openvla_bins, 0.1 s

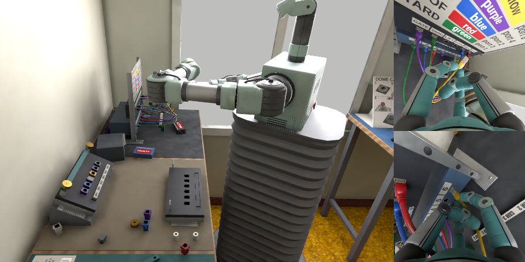R -267 -111 1483, -81 53 24, 58 68 46, 15, tips 0 27 101, 9 3 147, -9 2 147. L -203 -197 1326, -72 29 63, -41 -91 -5, 15, tips 0 -27 100, 10 -6 147, -7 -3 146. Base. Camera 697, 5 -88 -48

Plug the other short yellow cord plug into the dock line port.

126 127 128 128 126 127 0 128 128 128 128 128 128 128 128 128 128 128 128 128 128 128 30 128 128 128 128 128 128 128 128 128 128 128 128
